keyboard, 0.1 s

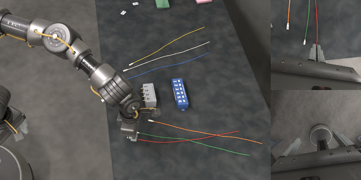R -351 1047 636, 0 100 0, -51 0 -86, 110. L 22 1189 758, 11 99 -2, -21 1 -98, 3. Camera 1229, 2 78 63, 100 -2 0

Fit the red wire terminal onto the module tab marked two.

L> a5 r6 w7 e7 x3
